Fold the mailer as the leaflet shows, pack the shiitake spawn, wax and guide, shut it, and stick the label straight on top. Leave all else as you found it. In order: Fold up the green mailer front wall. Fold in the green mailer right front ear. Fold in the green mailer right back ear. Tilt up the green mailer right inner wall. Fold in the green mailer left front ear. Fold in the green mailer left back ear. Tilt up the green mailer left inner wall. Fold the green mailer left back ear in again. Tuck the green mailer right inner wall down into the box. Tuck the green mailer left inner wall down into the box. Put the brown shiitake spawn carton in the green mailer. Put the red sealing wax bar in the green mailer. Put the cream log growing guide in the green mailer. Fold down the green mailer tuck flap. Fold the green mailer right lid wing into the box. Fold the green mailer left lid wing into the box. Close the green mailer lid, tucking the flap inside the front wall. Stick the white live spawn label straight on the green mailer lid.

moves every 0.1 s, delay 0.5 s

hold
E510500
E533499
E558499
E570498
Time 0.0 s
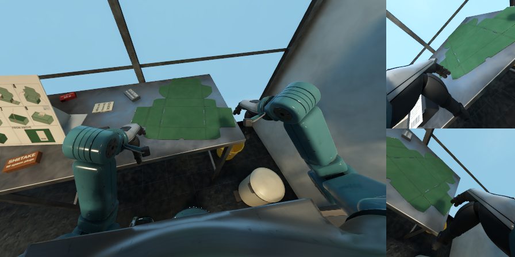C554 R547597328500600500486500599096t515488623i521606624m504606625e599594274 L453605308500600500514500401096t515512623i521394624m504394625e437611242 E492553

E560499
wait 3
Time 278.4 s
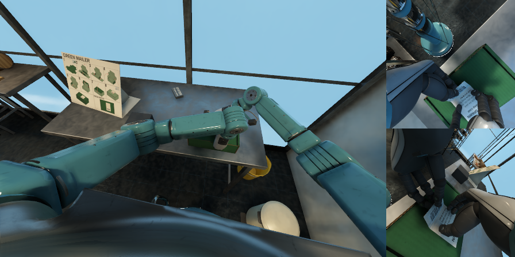C553 R533627348500600501402500519042t515517624i521575625m504574625e584578282 L530625335512564576515423562000t515464625i520452625m504450625e463581304 E511553

L500497503t500502501i501493500m500492500
Rt499503501 Lt500499500i501503502
Rm500503502 L500500500i500507503
L499500495i500505501m501499499
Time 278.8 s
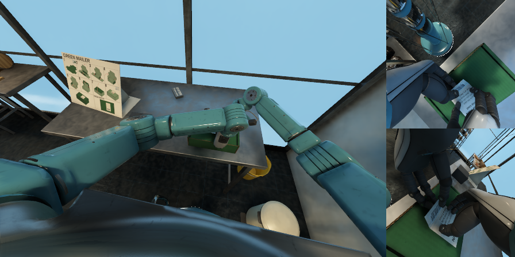C553 R533627348500600501402500519042t515518624i521575625m504575625e584578282 L531623336513564576514423562012t515469624i520441626m504441625e463578306 E511553

L498500490i500503500
Ri500499500 L497500486m501499500
L495499483i500502499m500499501
Rt496503499 L490496485500500499500i500501500
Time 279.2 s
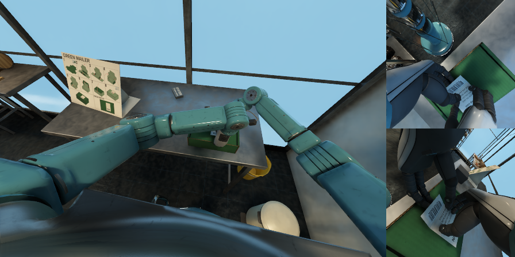C553 R533627348500600501402500519042t515518624i521576625m504575625e584578282 L531622337513564576514423562033t515476625i521426624m504429625e463577306 E511553

L483492492501500496500m499501500
Rt496502499m500502501 L471486496502500493500m500502500e461496511
R501508500 L463481497502500491500e450493512
R501504501 L465482498502500491500
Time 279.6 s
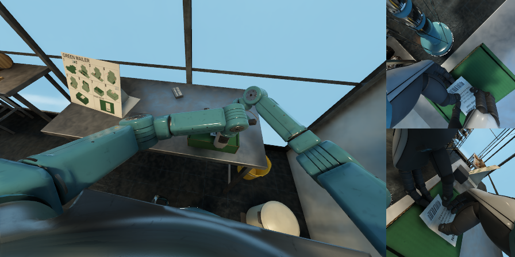C553 R532627348500600500402500519041t517519625i521576625m504575626e584578281 L530622334513564576514423562029t515475624i521431625m505431624e462578305 E511553

R501500503t497501499 L474486499502500493500
R501494508 L486492500
R502490513500501500500t501499500m500502500
R503495515t502498500m500499499 Li500499500
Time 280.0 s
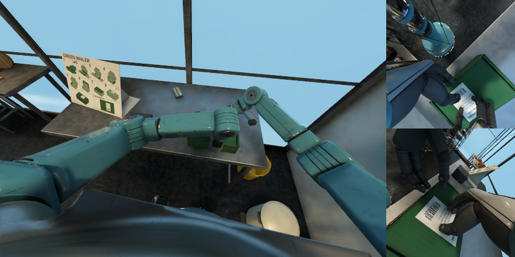C553 R532627348499600501402499519041t516519625i521575625m504576626e584578282 L522618329516561577510421561029t515475624i521432625m504430625e452579308 E511553

R503503515t502498501m500498499
R502510510
R500512505
R500509501
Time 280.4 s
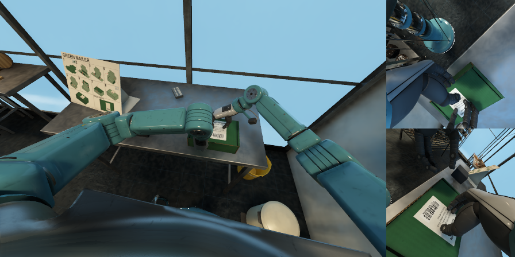C553 R533626349500600500402500519040t513520624i521575625m504577626e584577282 L511612327523557579502419558029t515475624i521432625m504431625e437577308 E511553

R501507499
R501500496t500502500
R500493491499500500500
R497491482e520506489
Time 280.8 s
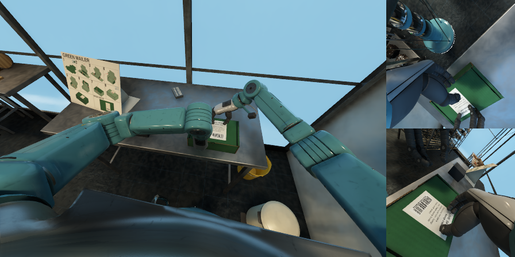C553 R534626355500600500402500520042t514518624i521575625m504576626e579574286 L511612328522557579502419558029t515475624i521431625m504431625e437577308 E511553

R494494473
R494498468
R494500469
R495504476
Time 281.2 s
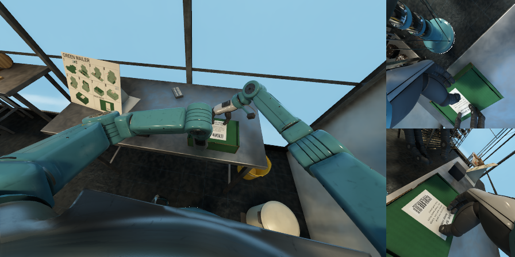C553 R534626355500600500402500520042t515518625i521575625m504575625e579574286 L511612328522557579502419558029t515475624i521431625m504431625e437577308 E511553

R496509483
R498512490
R499513494
R500509497
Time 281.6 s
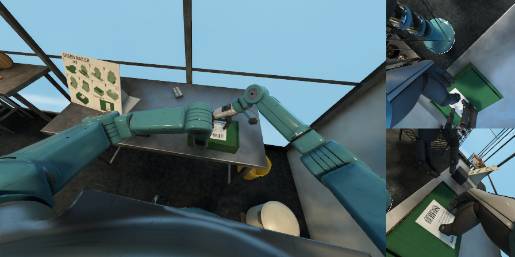C553 R532624345500600500402500520041t515519625i521575625m504575625e588578280 L511612328522557579502419558029t515475624i521431625m504431625e437577309 E511553

hold
Rt501500500
hold
Rt502500500
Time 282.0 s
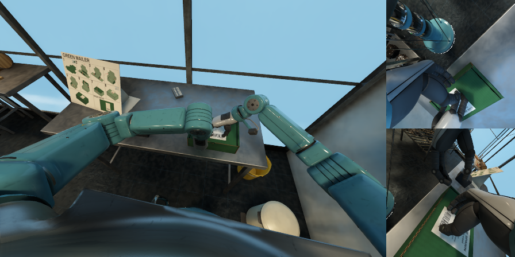C553 R530627337500600500402500520041t515519625i521575625m504575625e591582275 L511612328522557579502419558029t515475624i521431625m504431625e437577309 E511553

hold
R501506498t502501500
R501498498
R503489496t503501500i500501500
R511479494501500503500t501500500
R520476491501500505500
R530476488501500507500t499500500
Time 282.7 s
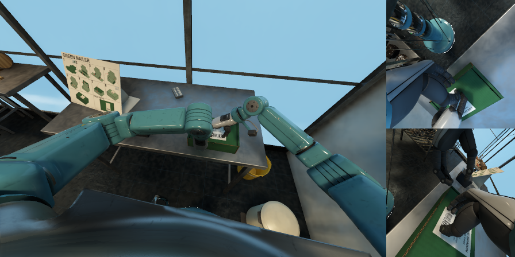C553 R530627336500600501402500520041t514518624i521575625m504575625e591583275 L511612328522557579502419558029t515475624i521431625m504431625e437577309 E511553

R536476486501500508500
R539477484501500508500
R537479485501500508500
R523487491501500505500
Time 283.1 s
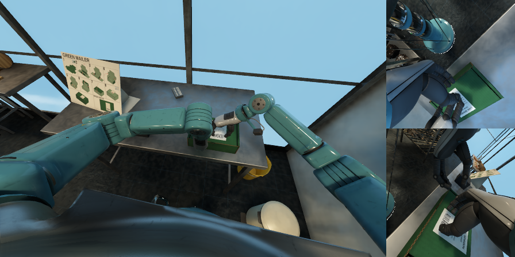C553 R533621334498600501402497520041t516519624i521575625m504575625e595582273 L511612328522557579502419558029t515475624i521431625m504431625e437577308 E511553

hold
R500500500
hold
R501499499t500497500i500503500m500503500 L498498500t500504500i500497500m500497500
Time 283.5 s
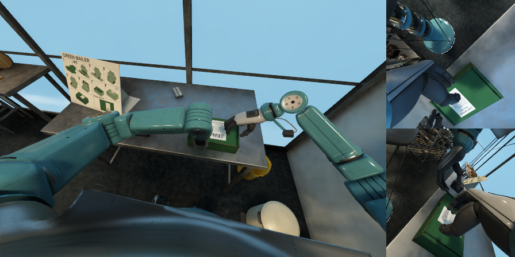C553 R548611328486599503403486520041t515519624i521576625m504575625e607580264 L511612328522557579502419558029t515475624i521431625m504431625e437577309 E511553

R508492493t500491500i500508500m500509500 L490490497t500509500i500491500m500491500
R516484488t500490500i500509500m500510500 L480482494t500514500i500486500m500486500
R520481485 L476478493t500513500i500487500m500487500
R521481484 L475477493e479485504
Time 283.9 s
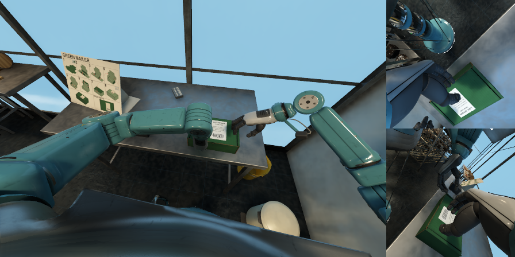C553 R552609326483599504403483520041t515519624i521576625m504575625e612579259 L511612328522557579502419558029t515475624i521431625m504431625e437577308 E511553

R521482484 L475477493e477475508
R519483486 L477479494e477470509
R511489491 L486488496e486480505
L495496499
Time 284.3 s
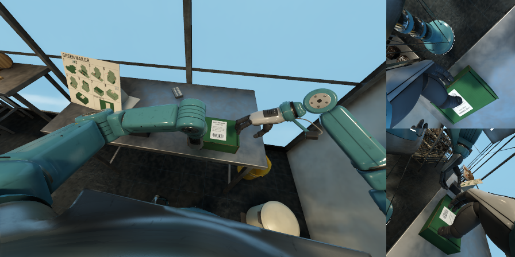C553 R556604323483599504403483520058t515511624i521584625m504584625e615578257 L506606326523557579502419558051t515486624i521420626m504420625e433576309 E511553

hold
hold
hold
R500500500
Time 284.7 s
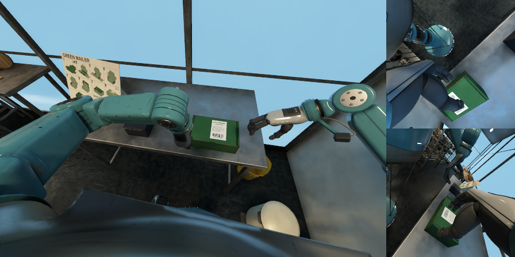C553 R564596317483598504403483520062t515509624i521585625m504586625e621573251 L496597323523557579502419558062t515491624i521414625m504415625e423567312 E511553

hold
hold
hold
hold
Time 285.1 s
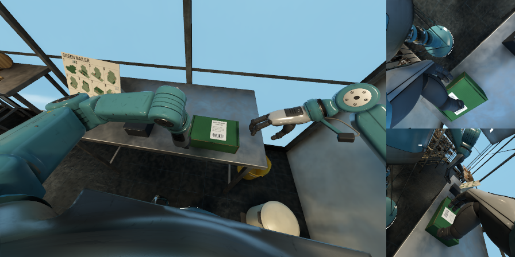C553 R565596316483599504403483520062t515508624i521585625m504586625e622572250 L495597323522557579502419558062t515492624i521414625m504415625e422565312 E511553

hold
hold
hold
hold
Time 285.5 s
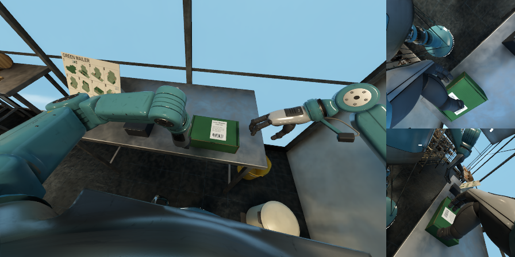C553 R565596316483599504403483520062t515508624i521585625m504586625e622572250 L495597323522557579502419558062t515492624i521414625m504415625e422565312 E511553

hold
